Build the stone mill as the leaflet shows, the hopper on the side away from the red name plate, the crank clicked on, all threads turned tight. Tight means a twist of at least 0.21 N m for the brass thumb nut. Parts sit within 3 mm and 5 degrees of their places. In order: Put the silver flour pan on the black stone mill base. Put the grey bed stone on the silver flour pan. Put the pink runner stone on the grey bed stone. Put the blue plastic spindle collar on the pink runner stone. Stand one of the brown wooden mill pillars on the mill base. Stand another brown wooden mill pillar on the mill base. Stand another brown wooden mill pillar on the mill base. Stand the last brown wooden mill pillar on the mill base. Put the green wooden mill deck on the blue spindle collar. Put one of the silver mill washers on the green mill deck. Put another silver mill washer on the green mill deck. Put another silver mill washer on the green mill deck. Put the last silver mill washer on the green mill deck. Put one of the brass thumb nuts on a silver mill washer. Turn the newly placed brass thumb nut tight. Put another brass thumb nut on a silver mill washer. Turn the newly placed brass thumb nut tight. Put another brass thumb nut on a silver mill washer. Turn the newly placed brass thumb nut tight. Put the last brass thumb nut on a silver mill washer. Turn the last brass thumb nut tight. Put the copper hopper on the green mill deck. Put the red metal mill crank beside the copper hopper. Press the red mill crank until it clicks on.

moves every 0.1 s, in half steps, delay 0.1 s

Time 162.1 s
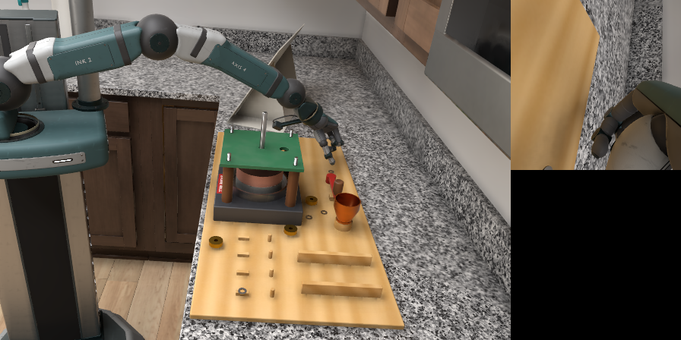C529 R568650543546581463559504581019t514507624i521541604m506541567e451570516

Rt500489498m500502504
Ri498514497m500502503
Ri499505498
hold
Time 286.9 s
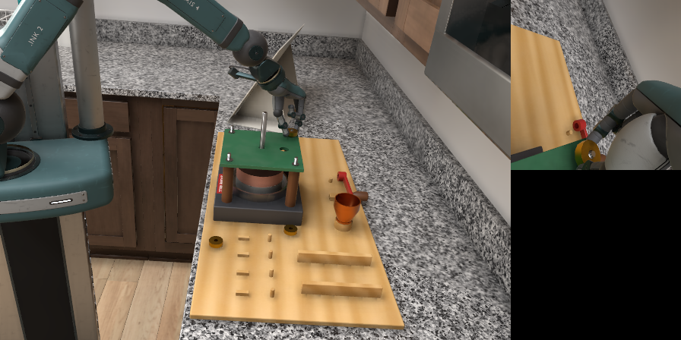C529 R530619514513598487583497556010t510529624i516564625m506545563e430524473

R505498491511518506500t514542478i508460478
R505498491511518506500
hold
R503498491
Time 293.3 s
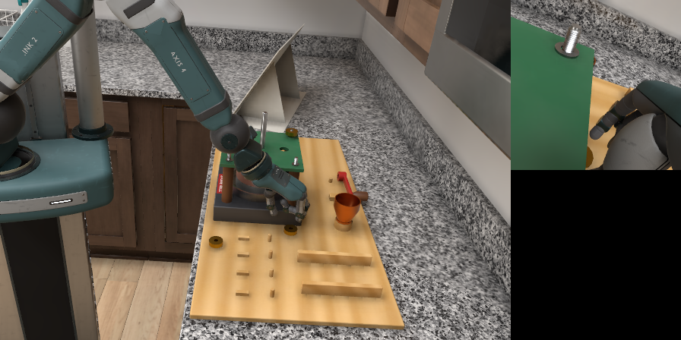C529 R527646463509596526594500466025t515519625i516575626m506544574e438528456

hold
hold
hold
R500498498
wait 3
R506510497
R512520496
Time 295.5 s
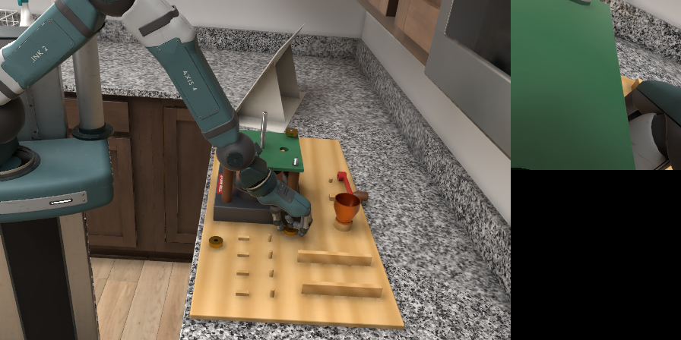C529 R530655462509596526594500466017t515525625i515569626m506544574e445534455

Rt500505500i500494500
Rt500502499i500496499
Rt501507498i501492498m500500498
Rt501512496i502489496m500500497
Rt501513496i502488496m500500497
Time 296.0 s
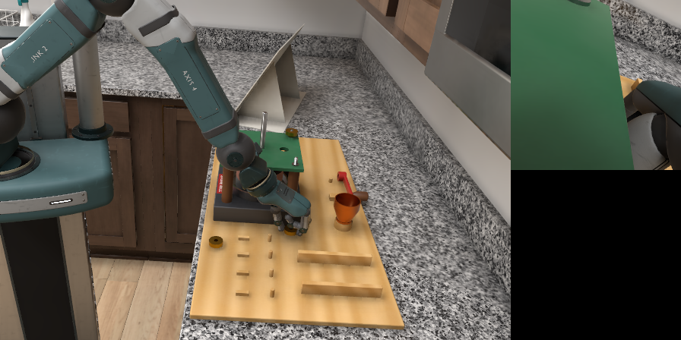C529 R530655462509596526594500466013t515527625i515566626m506544574e445534455

Rt501513497i502488497m500500497
Rm500500497
Rm500500497
Ri501487496m500500497
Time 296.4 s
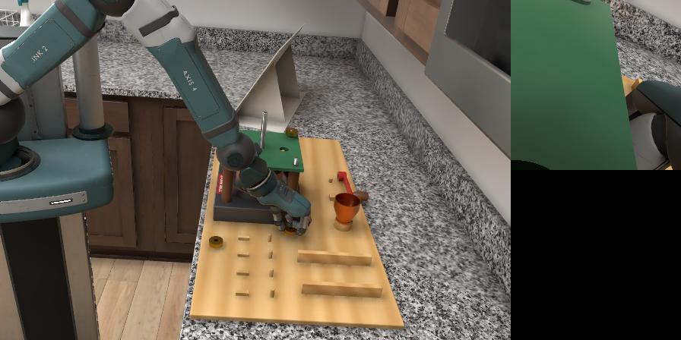C529 R530655462509596526594500466012t515528624i516565626m506544570e445534455

hold
Rm500500497
hold
R500498500i502488497m500500497
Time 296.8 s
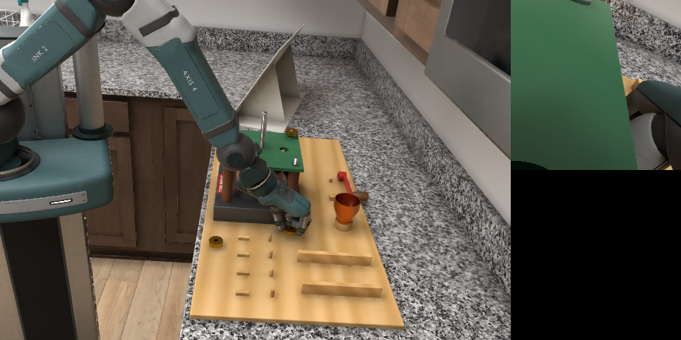C529 R530655462509596526594500466012t515527624i515565625m506544567e445534455

R500490500
R500476500
R498454500m500501498
R498434500
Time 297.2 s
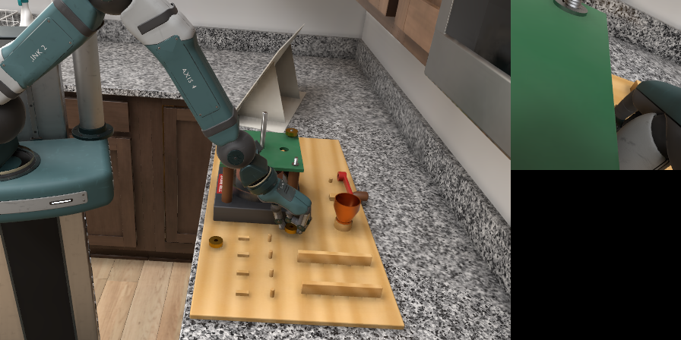C529 R531653462509596526594500466012t515528624i515565626m507544564e444533455

R498414500
R500400500
R500394502
R499394506
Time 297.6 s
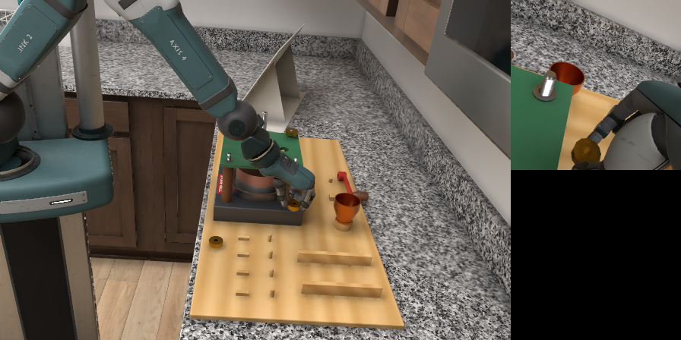C529 R530636462510596526594500466012t515528624i515565626m507545562e434525455

R500396516500496500500
R498402529500494500500
R499420545500492500500
R498442555500490500500
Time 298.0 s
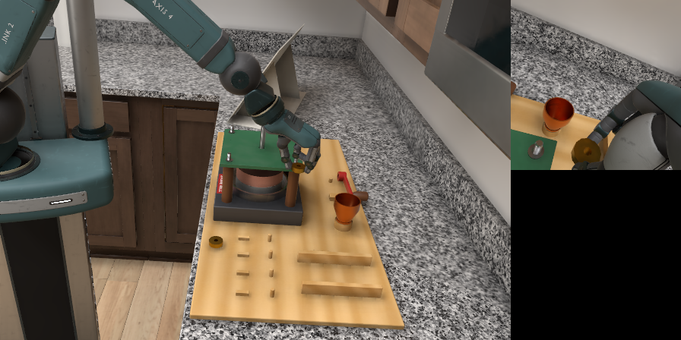C529 R530614465509596526595500468012t515528624i515565626m507545562e422518456

R500478551500490500500
R500506540500492500500
R500520524
R500518510
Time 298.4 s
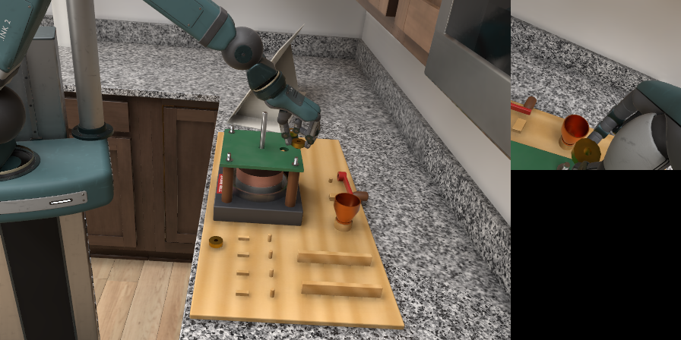C529 R530607474508596526596500474012t515528624i515565626m507545562e420517458

R498512502
hold
hold
hold
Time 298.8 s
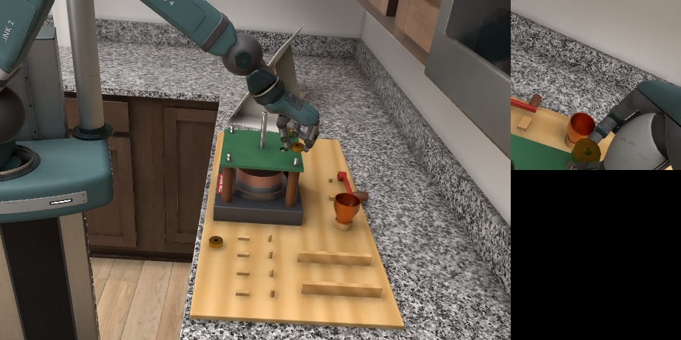C529 R530611476507596527597500475012t515528624i515565626m507545562e421518459

R500508502
R502516502
R502518502
R500516502500500500500
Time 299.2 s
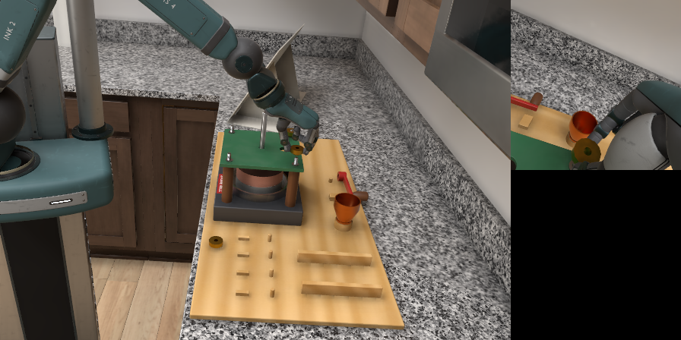C529 R530613476507596527597500475012t515528624i515565626m507545562e422518459

R498514502
R500510500
R500506500
hold
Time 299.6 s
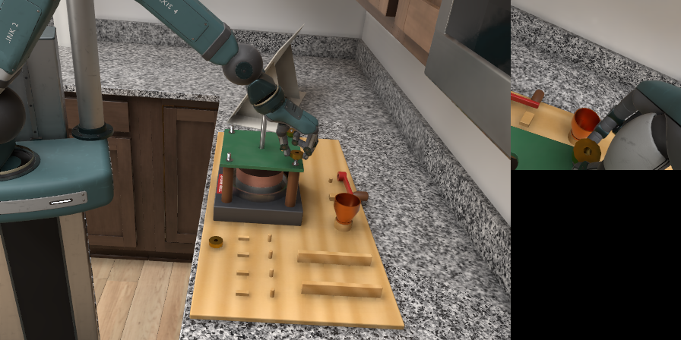C529 R530616476507596527597500475012t515528624i515565626m507545562e423519459

hold
hold
R500504500
R500508500
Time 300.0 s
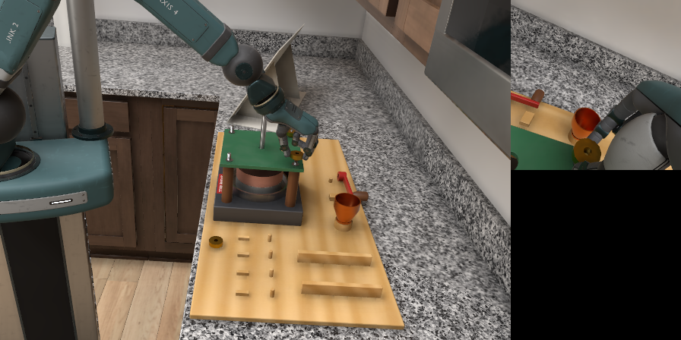C529 R530616477507596527597500475012t514528624i515565626m507545562e424519459

R500508500
R500508500
hold
hold
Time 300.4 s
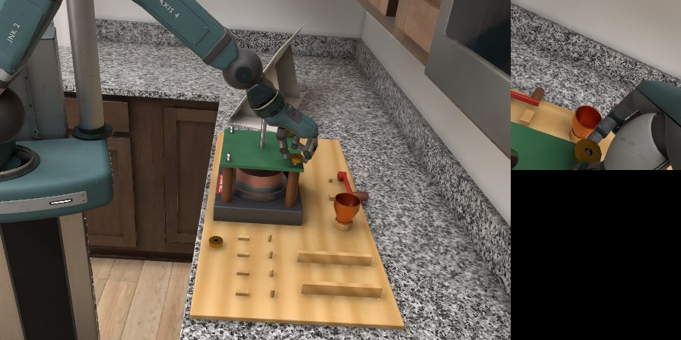C529 R530618476507596527597500475012t514528624i515565626m507545562e425520459

hold
Rt502509498i501490498
Rt501503499i501497499
Rt500499500i500501500
Rt500497500i500503500
Rt500495500i500505500
Rt501495500i500506500m500499505
Rt501497500i500503500m500499506
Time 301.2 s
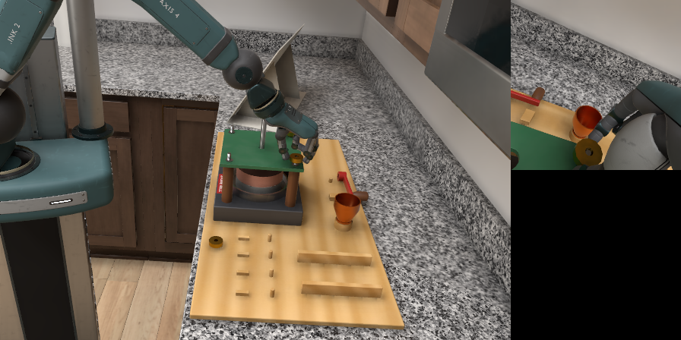C529 R530618477507596527597500475017t514525624i515569626m507545562e425520459

Rm500500506
Rt501500500m500500506
Rm500500506
R498500500498498500500m500500502
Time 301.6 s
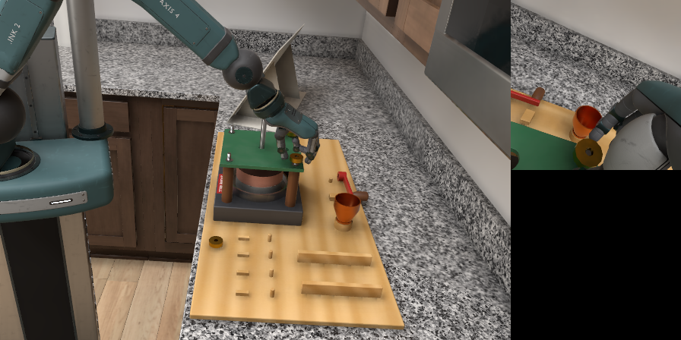C529 R530618477507596527597500475021t515522624i515572626m507544569e425520459

R500496500492490501500m500500502
R500492500486482502500m500500502
R502492502482478503500
R500496502480476503500
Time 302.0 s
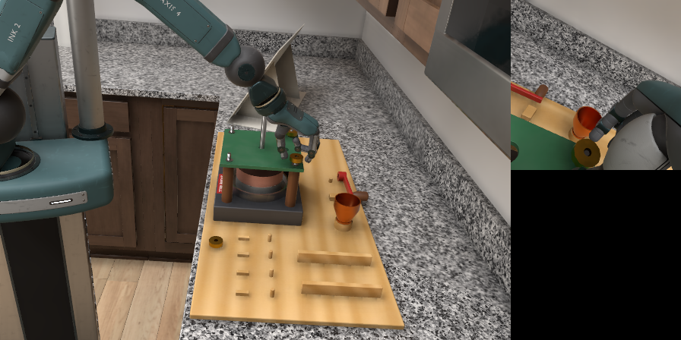C529 R530617476504598520599500483021t515522624i515572626m507544574e425520459

R501500504480474503500
R501500504480474501500
R501500504482474499500
R499500504482474499500
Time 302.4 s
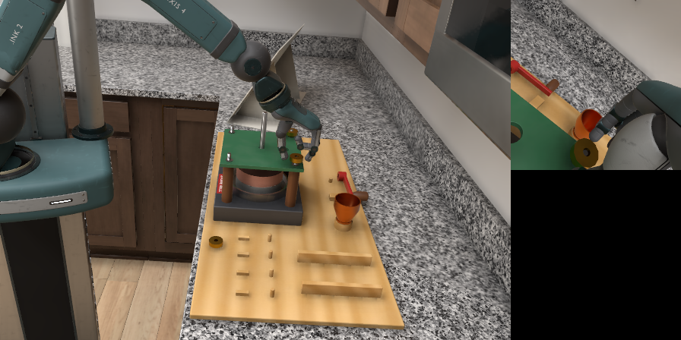C529 R531617476500600507600500502021t515522624i515572626m507544574e426520460

R490500503
R483500497
R479500471500504500500
R486502451500508500500i500498499
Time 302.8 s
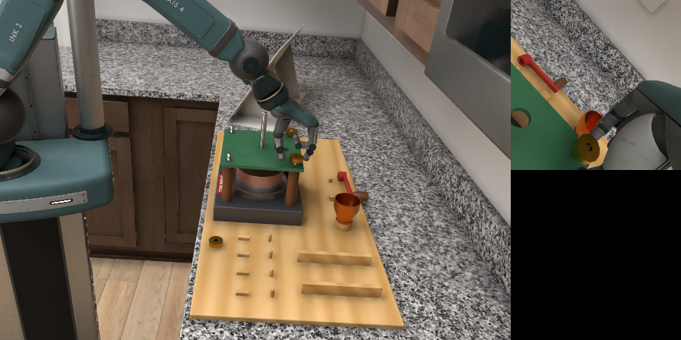C529 R529617476500600500599500511022t515522624i515574626m507544574e425520460

R525500466i501495499
R560500495i500497499
R541502528500496500500i500499500
R499500549500490500500
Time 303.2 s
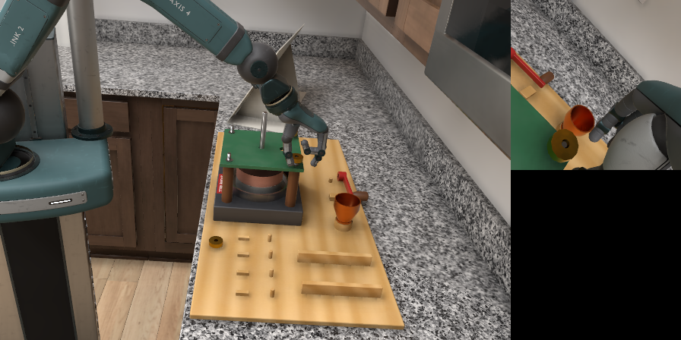C529 R535617471500600500600500508020t515522624i515571625m507544574e428521459

R487496561500488500500i500501500
R496496563500490500500t506502500
R476500540500494500500t507506500
R442502507
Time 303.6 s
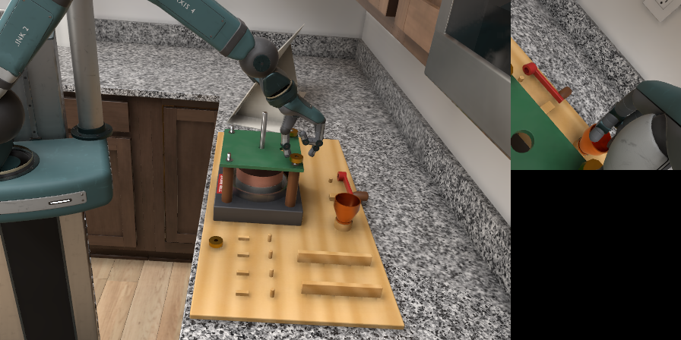C529 R533617483500600500599500516023t515520625i515571625m507544574e429522462

R455496470502504498500t500502500
R498496450500510498500t499500500
R513504439500512502500
R504504433500514502500t499499500i498496500
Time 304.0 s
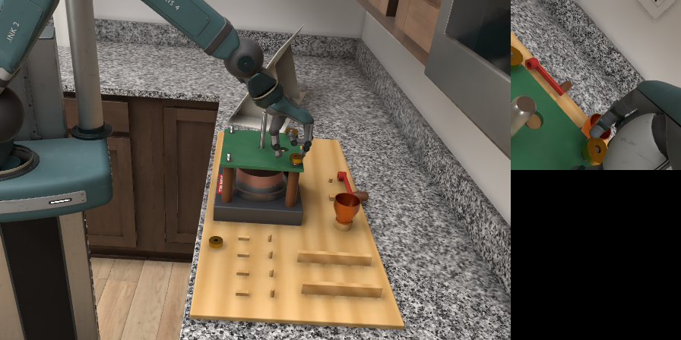C529 R528617478501600500599499513021t516523624i516575625m507544574e424519461

R523498454i499494500
R555498492i500497500
R543504528498494500500
R502502550500490500500
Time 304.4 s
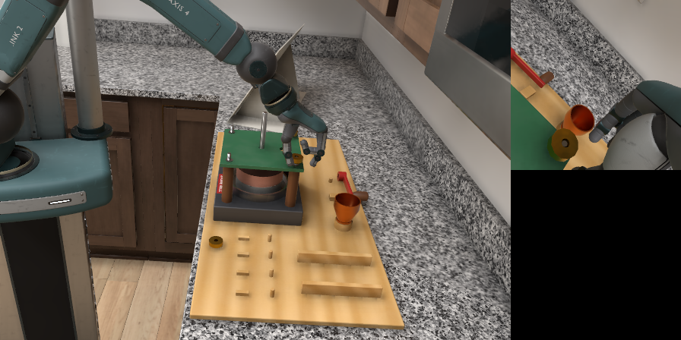C529 R535617471500600500600500508020t515522624i515571625m507544574e428521459

R485496561500488498500i500501500
R496496563500488500500t506502500
R476502540t507505500
R444502507t505506499
